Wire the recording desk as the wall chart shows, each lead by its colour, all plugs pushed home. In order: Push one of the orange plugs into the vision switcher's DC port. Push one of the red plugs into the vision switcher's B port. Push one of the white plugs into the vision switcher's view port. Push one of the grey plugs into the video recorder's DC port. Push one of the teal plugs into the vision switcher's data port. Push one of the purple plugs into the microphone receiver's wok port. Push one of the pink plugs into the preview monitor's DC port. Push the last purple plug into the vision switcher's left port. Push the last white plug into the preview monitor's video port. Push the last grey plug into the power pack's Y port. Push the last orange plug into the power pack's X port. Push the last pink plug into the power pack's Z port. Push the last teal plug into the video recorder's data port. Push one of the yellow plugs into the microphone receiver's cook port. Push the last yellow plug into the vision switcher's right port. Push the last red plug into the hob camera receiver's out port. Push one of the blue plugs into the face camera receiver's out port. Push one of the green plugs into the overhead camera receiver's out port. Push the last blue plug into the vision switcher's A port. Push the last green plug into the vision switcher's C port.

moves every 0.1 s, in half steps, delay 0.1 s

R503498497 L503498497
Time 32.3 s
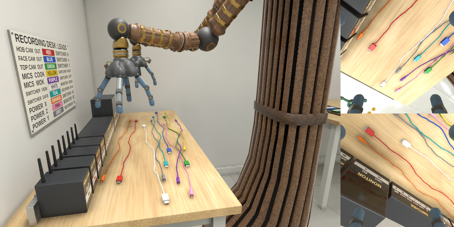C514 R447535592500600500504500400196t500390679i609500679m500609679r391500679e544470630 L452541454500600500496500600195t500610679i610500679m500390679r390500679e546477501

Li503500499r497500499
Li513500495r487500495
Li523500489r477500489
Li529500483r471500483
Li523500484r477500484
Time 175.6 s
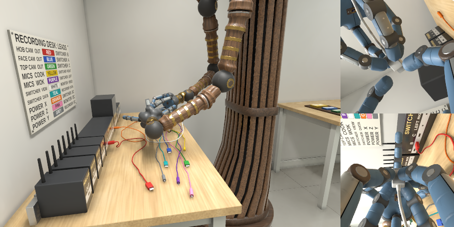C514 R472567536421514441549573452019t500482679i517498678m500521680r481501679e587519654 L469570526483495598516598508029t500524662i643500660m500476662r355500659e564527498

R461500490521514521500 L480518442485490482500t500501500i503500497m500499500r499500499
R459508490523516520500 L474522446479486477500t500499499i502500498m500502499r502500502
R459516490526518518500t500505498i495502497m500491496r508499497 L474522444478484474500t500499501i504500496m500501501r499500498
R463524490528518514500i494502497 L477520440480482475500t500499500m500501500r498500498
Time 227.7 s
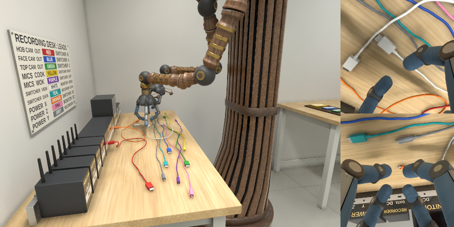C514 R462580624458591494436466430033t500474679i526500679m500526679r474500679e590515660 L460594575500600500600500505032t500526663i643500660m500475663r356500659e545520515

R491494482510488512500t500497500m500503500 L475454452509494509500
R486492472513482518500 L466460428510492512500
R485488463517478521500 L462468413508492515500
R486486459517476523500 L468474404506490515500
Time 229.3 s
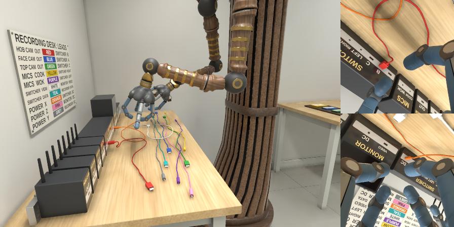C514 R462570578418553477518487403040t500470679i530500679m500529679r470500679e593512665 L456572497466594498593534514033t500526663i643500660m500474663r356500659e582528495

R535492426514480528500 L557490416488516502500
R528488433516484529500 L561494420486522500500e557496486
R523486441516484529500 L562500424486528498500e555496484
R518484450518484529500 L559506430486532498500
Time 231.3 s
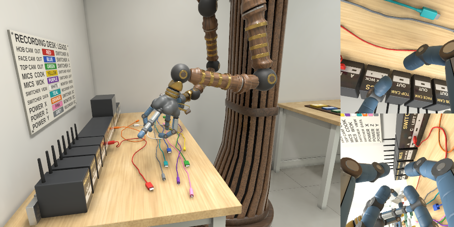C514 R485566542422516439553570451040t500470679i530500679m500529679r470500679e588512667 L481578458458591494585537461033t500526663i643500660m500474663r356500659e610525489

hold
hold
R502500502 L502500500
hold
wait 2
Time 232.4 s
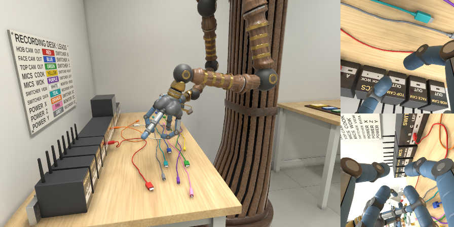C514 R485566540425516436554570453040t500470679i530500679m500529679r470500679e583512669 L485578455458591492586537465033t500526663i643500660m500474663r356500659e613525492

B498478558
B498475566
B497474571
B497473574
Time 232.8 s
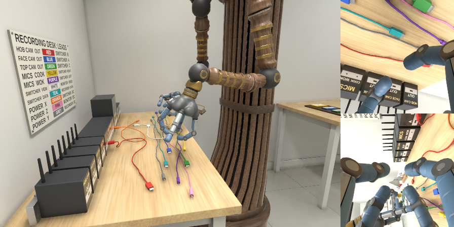C514 R490566530439516422563570465040t500470679i530500679m500529679r470500679e557512676 L506578446461591484591537483033t500526663i643500660m500474663r356500659e626525510

B497473575
B498473573
B498475569
B498477562
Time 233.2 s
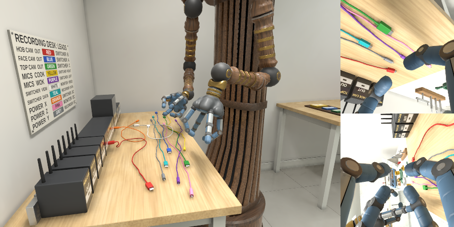C514 R497566519458516411569570480040t500470679i530500679m500529679r470500679e531512676 L532578442465591476593537503033t500526663i643500660m500474663r356500659e634525530

B498481553
B498485543
B498489531
B499493518
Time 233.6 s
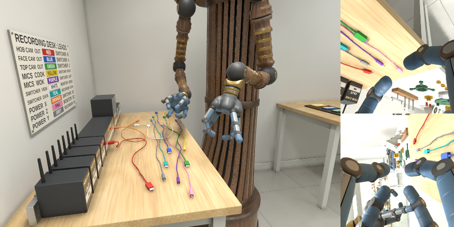C514 R503566514471516406571569489040t500470679i530500679m500529679r470500679e518512674 L548578441469591471592537516033t500526663i643500660m500474663r356500659e637525540

hold
hold
hold
hold
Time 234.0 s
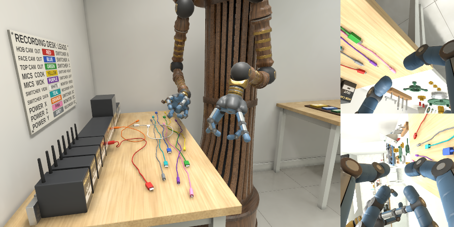C514 R505566512474516405571570492040t500470679i530500679m500529679r470500679e514512674 L552578442470591470591537519033t500526663i643500660m500474663r356500659e637525544

hold
hold
R499490513501502510500t500496500i504500500m500504500r496500500
R493482521504504518500t500494500i506500500m500506500r494500500
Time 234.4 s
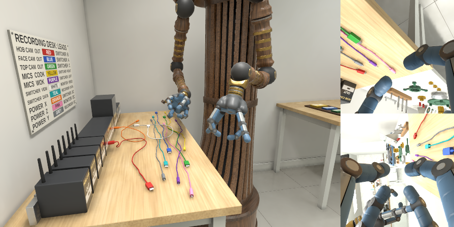C514 R504566512473516405571570492040t500470679i530500679m500530679r470500679e515512674 L552578441470591470591537519033t500526663i643500660m500474663r356500659e637525543

R482476530507510524500
R470472533509516525500
R456474533511522523500e550490518
R449480529514526517500e548496508
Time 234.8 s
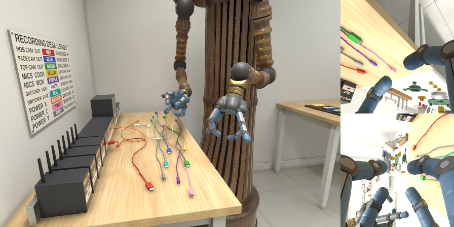C514 R500561518464516408558581491051t500465679i535500679m500535679r465500679e523510679 L552578442470591470591537519033t500526663i643500660m500474663r356500659e637525543

R445488527518528510500e559500500
R444494529520530506500
R448500530520530503500
R451506533521530498500
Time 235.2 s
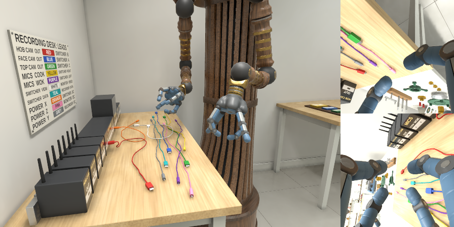C514 R486559526443524422549587492051t500464679i536500679m500535679r464500679e537510679 L552578442470591470591537519033t500526663i643500660m500474663r356500659e637525543

R455512534523528494500
R458516537525526494500
R461520540527524493500
R465524541527524490500
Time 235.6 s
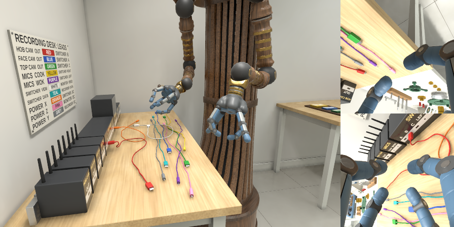C514 R476562533431537438550587496052t500464679i536500679m500535679r464500679e541511676 L552578441470591470591537519033t500526663i643500660m500474663r356500659e637525543

R469526543528520489500
R473528544530516487500
R478530545532512484500
R479532547532510484500
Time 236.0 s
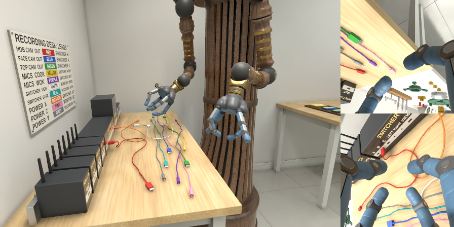C514 R469569543427554458557582506052t500464679i536500679m500535679r464500679e541513673 L552578441470591470591537519033t500526663i643500660m500474663r356500659e637525543

R479532547532506484500
R479532547532502481500
R480532548531498480500
R479532550530494481500
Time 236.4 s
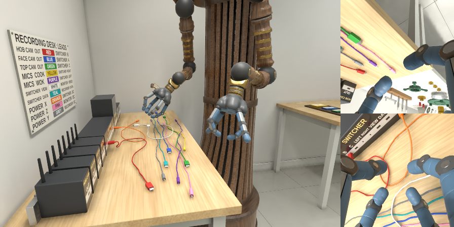C514 R464578555435573478568569525052t500464679i536500679m500535679r464500679e539515670 L552578441470591470591537519033t500526663i643500660m500474663r356500659e637525543

R476532550530490481500
R475530551528486483500
R471528552525482483500
R468528555525480483500
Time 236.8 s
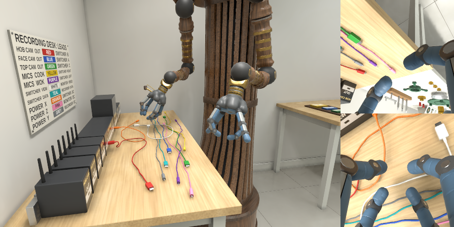C514 R460584565446583488573554542052t500464679i536500679m500535679r464500679e536515669 L552578441470591470591537519033t500526663i643500660m500474663r356500659e637525543

R462526558523478483500
R458522560520476486500
R452518562517474486500e445482533
R449514562515472487500e429474543
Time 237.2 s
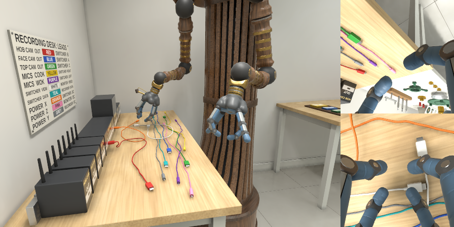C514 R452591577458591495569536562052t500464679i536500679m500535679r464500679e530514672 L552578441470591470591537519033t500526663i643500660m500474663r356500659e637525543

R455508551511476491500e432470540
R468504535506484494500e441472534
R485500518503492497500e463482520
Re487494507
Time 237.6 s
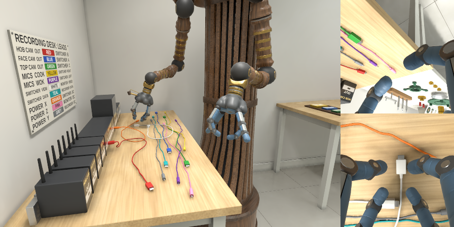C514 R442594589466594496559524577052t500464679i536500679m500535679r464500679e514508681 L552578442470591470591536519033t500526663i643500660m500474663r356500659e637525543

hold
hold
hold
hold
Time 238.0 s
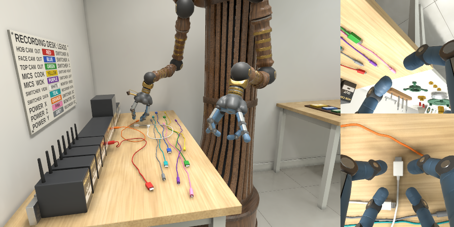C514 R442593589466594496559524577052t500464679i536500679m500535679r464500679e514507681 L552578442470591470591537519033t500526663i643500660m500474663r356500659e637525544

R492510500e479494502
R482520499e455490503
R475528497e446490500
R473530499500502500500e448490496
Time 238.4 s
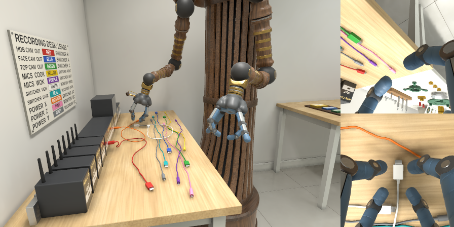C514 R440596588466594496559524577052t500464679i536500679m500535679r464500679e509506681 L552578442470591470591537519033t500526663i643500660m500474663r356500659e637525543

R483526500e458490497
R494520500e470490502
R501516501e477492503
R504514501t500504500i498500500m500497500r503500500e479492502
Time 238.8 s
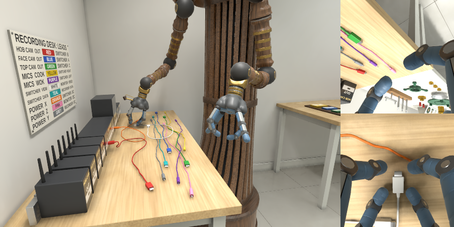C514 R436602588466594497560524576052t500464679i536500679m500535679r464500679e500504681 L552578442470591470591536519033t500526663i643500660m500474663r356500659e637525544

R503510500t500505500i496500500m500495500r505500500e479490502
R501506499t500507499i493500500m500493500r507500500e476490502
R500506500t500510499i489500500m499490500r510500500e476490502
R500506503t500512500i488500500m499489501r510500501e477490503
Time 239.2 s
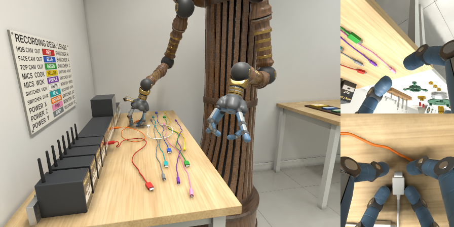C514 R436604588466594497560524577041t500470679i532500679m501530678r470500678e495502681 L552578442470591470591537519033t500526663i643500660m500474663r356500659e637525544

Rt500510500i488500500m499494501e487494501
R501504501t500498499i499500498m498500499r500502499
R507504501t500498498i498500496m497496496r504503496e493496501
R516504504t500498498i499500496m497496496r504503496e489490506
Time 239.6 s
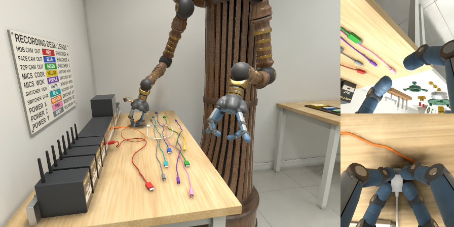C514 R436604588466594497560524577025t500479678i521500678m503523678r476497678e491500682 L552578442470591470591537519033t500526663i643500660m500474663r356500659e637525543

R530502504e499492510
R538498504
R544498504
R544498504
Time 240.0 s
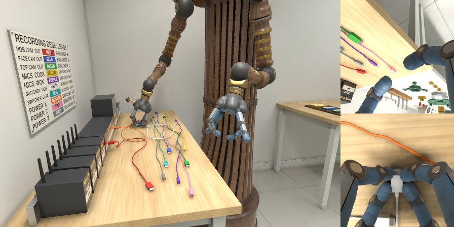C514 R441605589466594497560524577024t500478676i519500675m504522677r477496677e492499684 L551578442470591470591537519033t500526663i643500660m500474663r356500659e637525544

R535498504
R527498501i501500500
R513496501t500498500i503500501m497500499r500503499
R504494501t500493502i508500503m497505501r495503501
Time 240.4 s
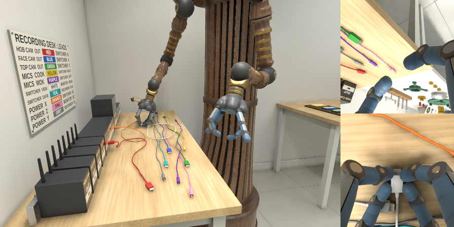C514 R449605589466594497560524577025t500478676i519500675m503522677r477497677e494499685 L552578442470591470591537519033t500526663i643500660m500474663r356500659e637525543

Rt500491502i511500504m497508502r492503502
Rt500493502i510500503m498508502r493502502
Rt500496501r494502502
R503498500m499504501r495502501
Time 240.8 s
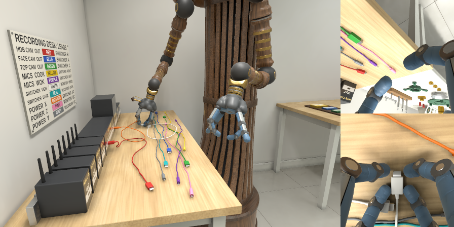C514 R449604589466594497560524577039t500470678i529500678m501529678r471499678e494499686 L552578442470591470591537519033t500526663i643500660m500474663r356500659e637525544

R503490500m499504501r495502501
R503478500r496501501
R503464500m500501500r500500501
R501452501m500499500r502499500
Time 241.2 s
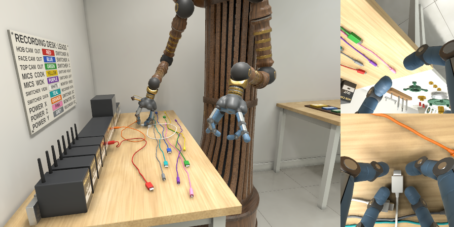C514 R449602589466594497560524577045t500468679i532500679m500533679r466501679e494498686 L552578442470591470591537519033t500526663i643500660m500474663r356500659e637525544

R501440499
R503438500
R501460501
R501486499
